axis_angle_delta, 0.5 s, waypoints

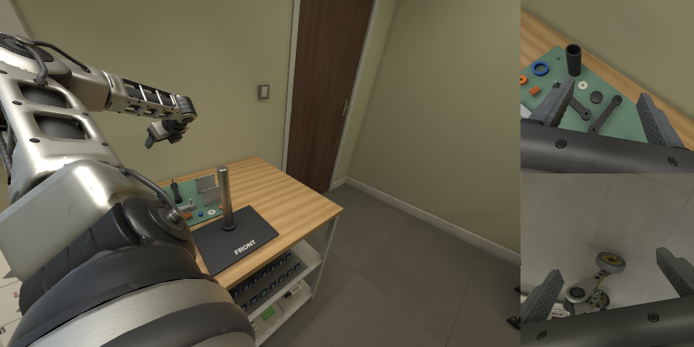R 100 -499 791, 0 0 -100, -87 -50 0, 110. L 139 782 1078, -34 73 -59, 90 43 0, 74. Base. Head 55 30. Camera 91 75 1293, 50 71 -50, 82 -57 0

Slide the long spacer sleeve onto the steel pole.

right position: 0.0 0.0 0.0; rotation: 0.56 0.83 -0.06 0.1
left position: 0.0 0.0 0.0; rotation: 0.31 0.73 0.60 0.1
base: -9.2 -0.2 1.3
